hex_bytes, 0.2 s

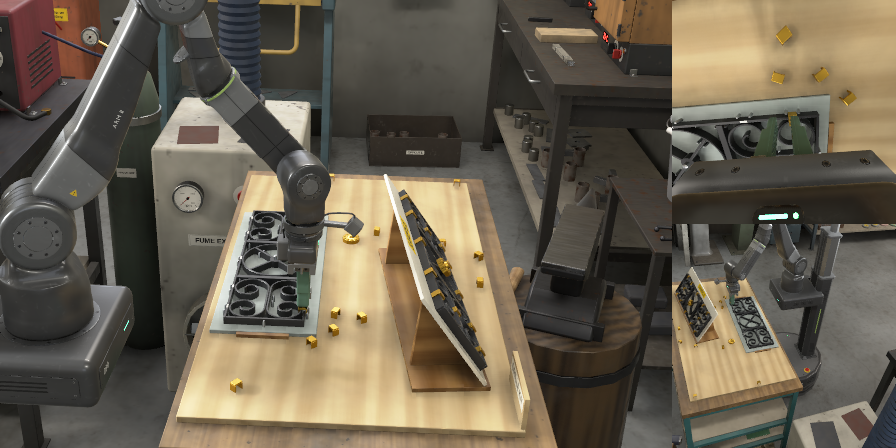R -36 804 1344, 1 100 0, -4 0 -100, 17. Base. Camera 858, 1 44 90, 100 -3 0

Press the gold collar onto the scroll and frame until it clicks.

7FA7F5868800800800D7E800800800
